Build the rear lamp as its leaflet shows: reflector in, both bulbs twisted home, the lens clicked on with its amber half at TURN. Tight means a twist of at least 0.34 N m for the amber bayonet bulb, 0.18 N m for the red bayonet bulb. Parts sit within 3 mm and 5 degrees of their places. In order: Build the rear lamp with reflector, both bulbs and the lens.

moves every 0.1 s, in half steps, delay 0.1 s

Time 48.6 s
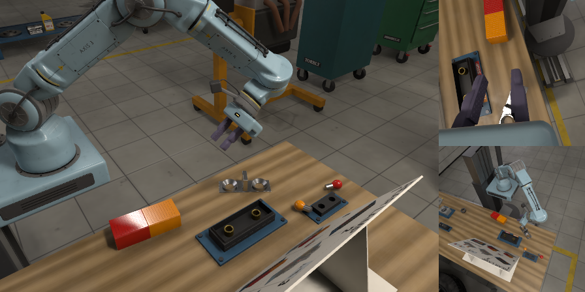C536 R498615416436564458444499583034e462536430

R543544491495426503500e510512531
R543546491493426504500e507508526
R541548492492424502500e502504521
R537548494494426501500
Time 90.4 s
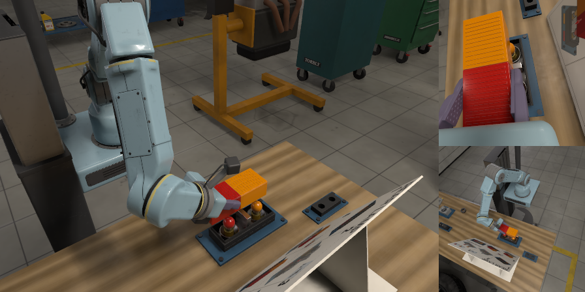C536 R512627375565558549560501420057e460533395

hold
hold
hold
hold
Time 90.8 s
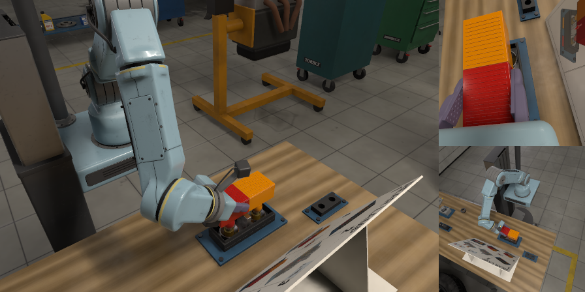C536 R513628375565557549560500420057e460533395

R500500500
R503504496
R506508490
R507516487
R506528490
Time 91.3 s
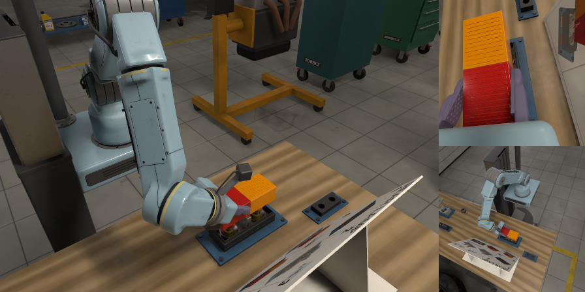C536 R514630373565557549560500420057e461536394

R505536493
R503534496
R500526500
R500516500
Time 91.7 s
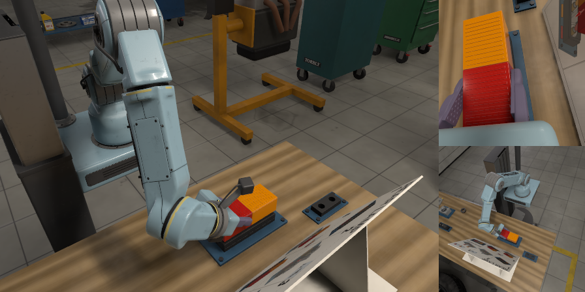C536 R515637373565557549560500420057e462540391

R500514500
R500512500
R503510501
R503516501500500500500
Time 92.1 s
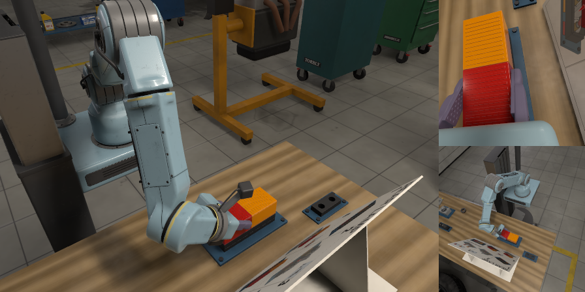C536 R515639373566557549560500420057e463542390

R503518501
R503520501
R503520501
hold
hold
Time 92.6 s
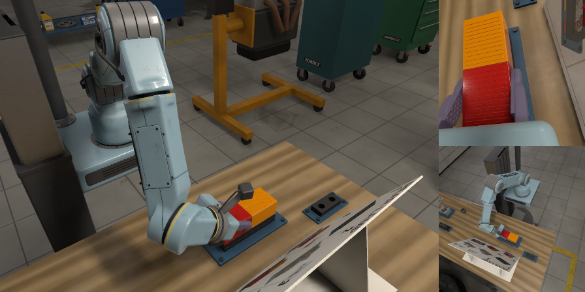C536 R515639373565557550560502420057e463543389

R503512501
R502504499
R502502499
R502498499
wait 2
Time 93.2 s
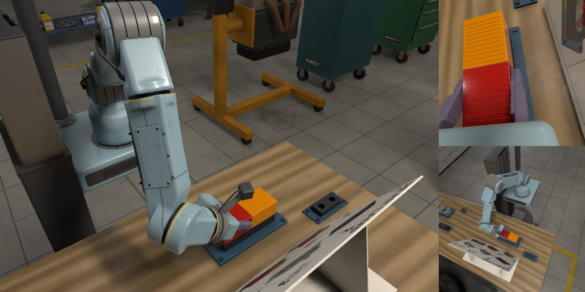C536 R515639373565557550560502420057e463542390

R502498499497500499515
hold
hold
hold
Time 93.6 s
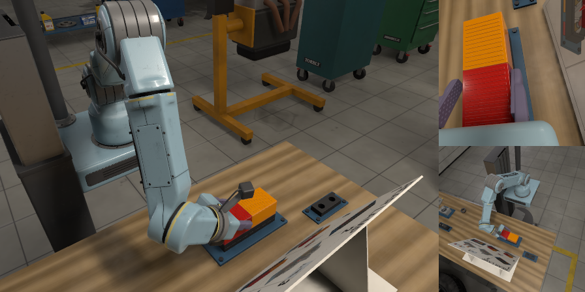C536 R515639373566557549560501420072e463542390

R501496497
R503490494
R499462498
R491420509
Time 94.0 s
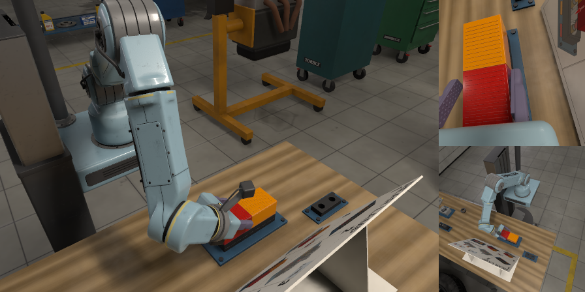C536 R516637372566557549560501420072e463541390

R472396528
R452398550
R448418556
R457442547
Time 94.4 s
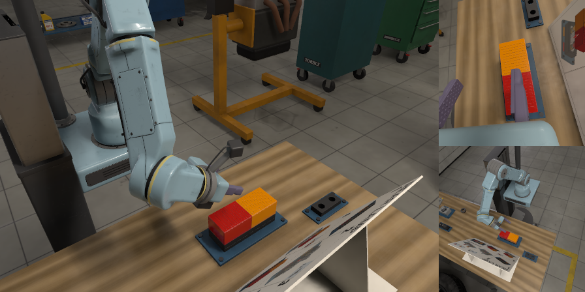C536 R508616379566557549560500420072e457526401

R475470526
R488488511
hold
R500500500
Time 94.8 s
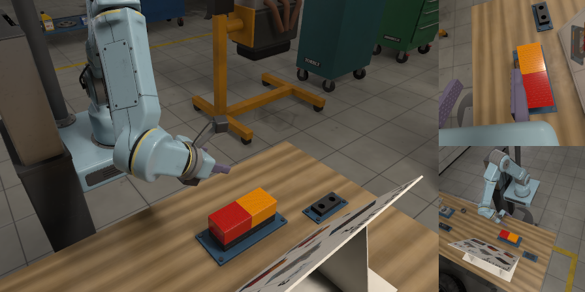C536 R504610384566557549560500420072e452518408

hold
hold
hold
hold
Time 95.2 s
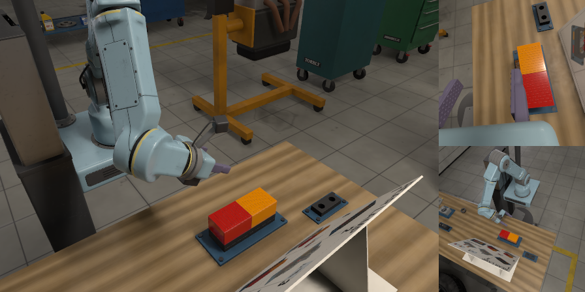C536 R504610384566557549560500420072e452518408

hold
hold
hold
hold
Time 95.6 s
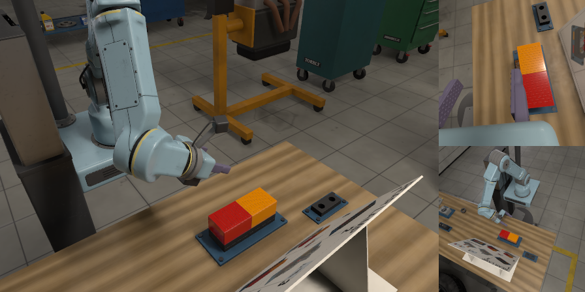C536 R504610384566557549560500420072e452518408

done
